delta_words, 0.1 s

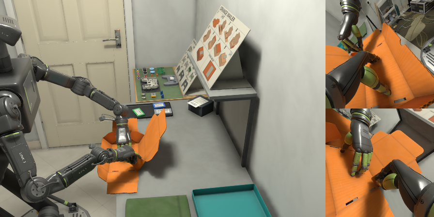R -173 1035 1222, 27 93 26, 65 -38 66, 0, tips 13 46 122, 21 50 125, 3 49 125, -13 51 122, -27 86 110. L -228 1077 1337, 2 100 -3, -12 3 99, 96, tips 15 14 122, 21 -103 125, 4 -102 123, -12 -105 122, -28 -103 103. Base. Camera 1850, -1 52 86, 100 1 0

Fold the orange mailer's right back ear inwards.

R right 9 down 6 away 11 tipnear 1 cw 9 tipleft 1t506527485i498482491m502492496r500500500l499499500 L left 5 down 17 away 4 tipaway 1 tipleft 1t500496502i500499500m499498502r500500500l500500500 B500500500
